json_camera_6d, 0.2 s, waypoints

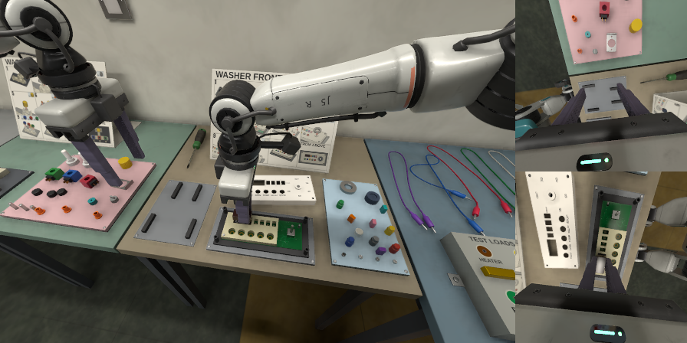R -28 95 464, 0 71 71, -14 70 -70, 20. L -289 -12 443, 0 71 70, 14 -70 70, 77. Base. Camera 452, 0 -71 -70
{"right": {"position": [-0.028, 0.095, 0.464], "rotation": [0.991, 0.094, -0.098, -0.136, 0.699, -0.702], "gripper": 0.020}, "left": {"position": [-0.289, -0.012, 0.443], "rotation": [-0.990, -0.099, 0.101, 0.141, -0.696, 0.704], "gripper": 0.077}, "base": [0.000, 0.000, 0.000]}

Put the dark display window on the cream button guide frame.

{"right": {"position": [-0.029, 0.098, 0.468], "rotation": [0.991, 0.093, -0.098, -0.136, 0.699, -0.702], "gripper": 0.017}, "left": {"position": [-0.288, -0.012, 0.443], "rotation": [-0.990, -0.098, 0.102, 0.141, -0.695, 0.705], "gripper": 0.077}, "base": [0.000, 0.000, -0.001]}
